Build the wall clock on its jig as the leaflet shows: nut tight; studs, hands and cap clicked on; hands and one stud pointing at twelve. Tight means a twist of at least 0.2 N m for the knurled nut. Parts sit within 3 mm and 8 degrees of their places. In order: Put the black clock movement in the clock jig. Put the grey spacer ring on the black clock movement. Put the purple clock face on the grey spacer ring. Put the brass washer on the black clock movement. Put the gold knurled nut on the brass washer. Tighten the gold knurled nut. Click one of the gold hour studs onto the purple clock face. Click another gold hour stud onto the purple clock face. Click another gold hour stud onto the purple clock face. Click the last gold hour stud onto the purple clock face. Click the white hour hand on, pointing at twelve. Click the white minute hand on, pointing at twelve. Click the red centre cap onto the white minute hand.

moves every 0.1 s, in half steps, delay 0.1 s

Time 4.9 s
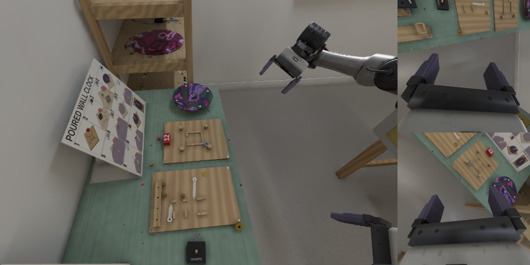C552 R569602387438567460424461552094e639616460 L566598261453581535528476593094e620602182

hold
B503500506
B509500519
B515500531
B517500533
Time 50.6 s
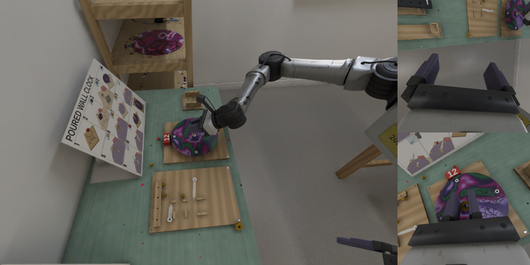C552 R497643372421558521525500597019e582610428 L565598251451581531520476595094e626602177

R499504502
hold
hold
R500502500
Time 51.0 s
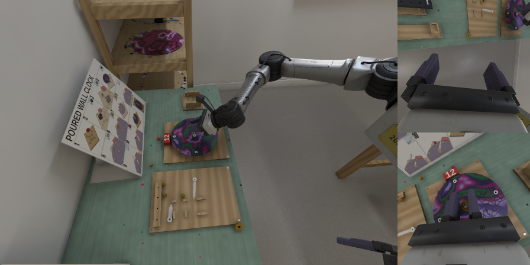C552 R497644372421558521525500597019e582610428 L565598251451581531520476595094e626602177

R497504501
R497510501
R497516501
R498524499
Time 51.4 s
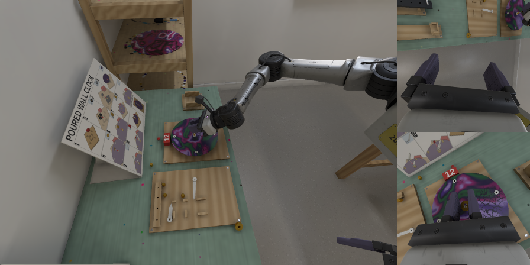C552 R496646373421558521525500597019e582611428 L565598251451581531520476595094e626602177

R500528500
R500528500
R500524500
R500518500
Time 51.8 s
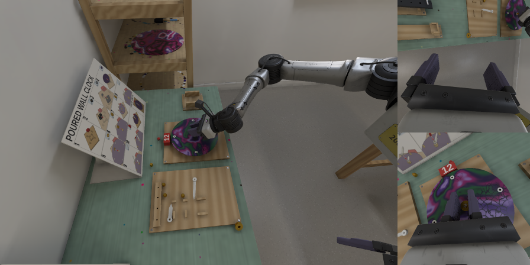C552 R496652372421558521525500597019e582614427 L565598251451581531520476595094e626602177

R500512500
R500506500
hold
hold
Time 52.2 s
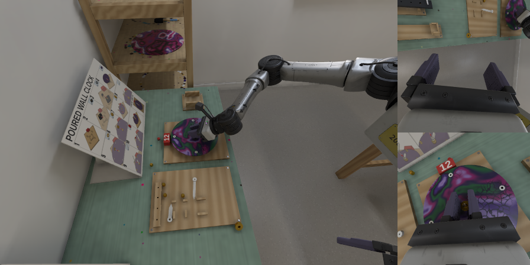C552 R496653372421558521525500597019e582615427 L565598251451581531520476595094e626602177

R500500500500500500517
hold
hold
hold
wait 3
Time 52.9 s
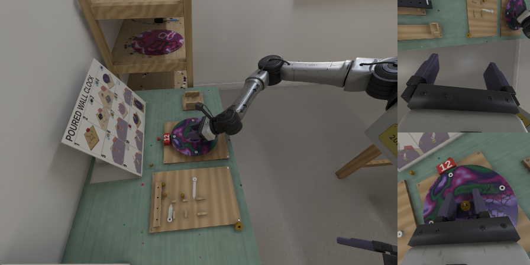C552 R496653372421558521525500597036e582615427 L565598251451581531520476595094e626602177

hold
R500488500
R500476500
R500462500
R500456500
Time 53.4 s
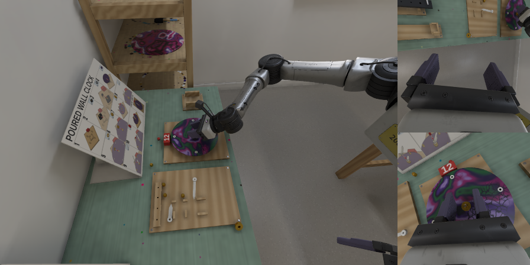C552 R496649372421558521525500597036e582613427 L565598251451581531520476595094e626602177

R499462502
R499472502
R500486500
hold
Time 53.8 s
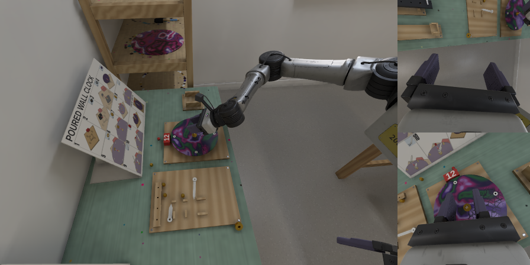C552 R496642373421558521525500597036e582610428 L565598251451581531520476595094e626602177

hold
B500500503
R500500500 B502500513
B504500528
B506500542
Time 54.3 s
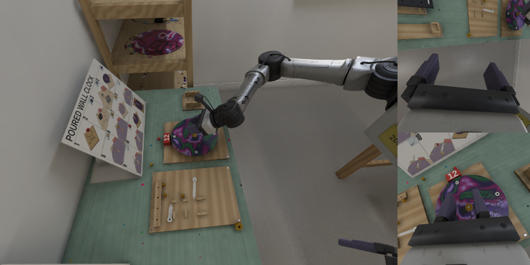C552 R494642368421558519523500597036e577610424 L566598248450581530518476595094e631602175

B508499553
B509498562
B510498568
B511498571
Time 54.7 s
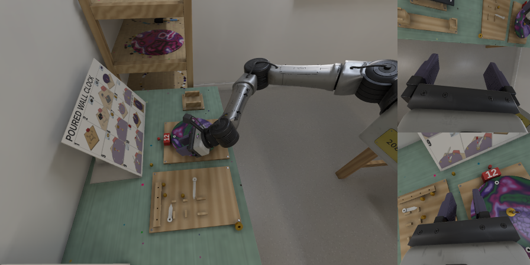C552 R484642336419558505506500600036e555610404 L576598230445581521501476597094e654602169

B510497572
B509496569
B508496561
B507497552
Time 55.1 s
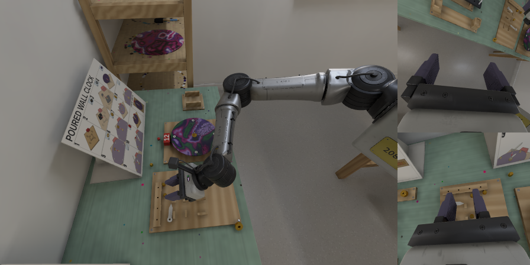C552 R480642296419558487485500599036e534610378 L592598212442581509480476595094e680602169

B506497541
B503498528
B501499513
hold
